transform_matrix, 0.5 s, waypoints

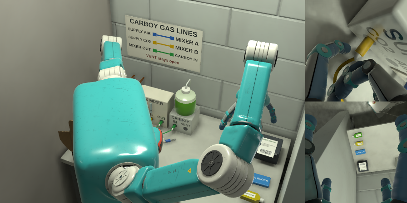R 362 -211 708, 0 0 -100, 0 100 0, 126, tips 0 -73 123, 72 0 123, 0 72 123, -72 0 123. L 39 683 43, 28 42 -86, 49 71 51, 0, tips 0 -23 79, 20 0 123, 0 7 96, -19 0 123. Base. Camera -12 -948 1426, 12 77 -63, 99 -16 -2
right matrix: -1.000 -0.001 -0.002 0.362 -0.001 1.000 0.000 -0.211 0.002 0.000 -1.000 0.708; gripper: 0.126; thumb: 0.000 -0.073 0.123; index: 0.072 0.000 0.123; middle: 0.000 0.072 0.123; ring: -0.072 0.000 0.123
left matrix: -0.826 0.488 0.282 0.039 0.563 0.711 0.420 0.683 0.004 0.506 -0.862 0.043; gripper: 0.000; thumb: 0.000 -0.023 0.079; index: 0.020 0.000 0.123; middle: 0.000 0.007 0.096; ring: -0.019 0.000 0.123
base: 0.000 0.000 0.000

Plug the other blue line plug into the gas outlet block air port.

right matrix: -1.000 0.000 -0.002 0.363 0.000 1.000 0.000 -0.211 0.002 0.000 -1.000 0.708
left matrix: -0.771 0.549 0.324 0.041 0.637 0.666 0.387 0.653 -0.003 0.505 -0.863 0.068; thumb: 0.000 -0.023 0.084; index: 0.019 0.000 0.123; middle: 0.000 0.014 0.084
base: 0.000 0.000 0.001
